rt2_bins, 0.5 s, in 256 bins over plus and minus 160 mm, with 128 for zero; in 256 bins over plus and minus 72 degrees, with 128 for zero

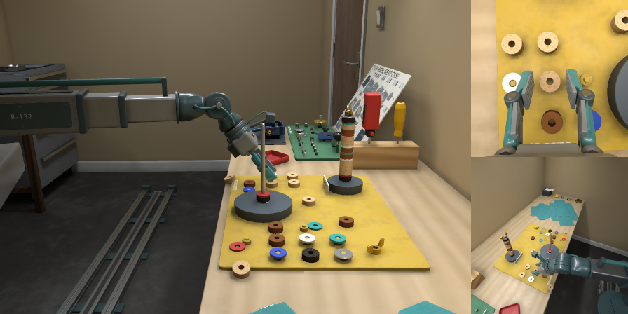R 814 -111 48, 57 -20 -80, -34 -94 0, 42. Base. Camera 448 -1092 424, 25 92 -30, 96 -27 -3

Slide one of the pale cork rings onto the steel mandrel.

0 130 128 120 128 128 128 191 128 128 128
